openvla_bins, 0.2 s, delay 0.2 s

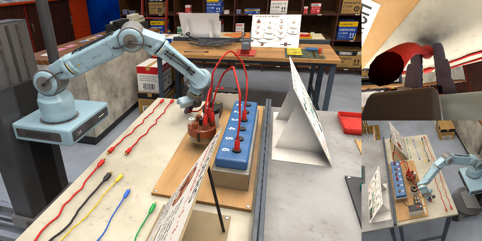R 41 -49 1388, -22 66 72, -82 27 -50, 14. Base. Camera 575, -3 -90 -43

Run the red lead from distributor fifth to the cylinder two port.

137 103 104 110 133 117 0 128 128 128
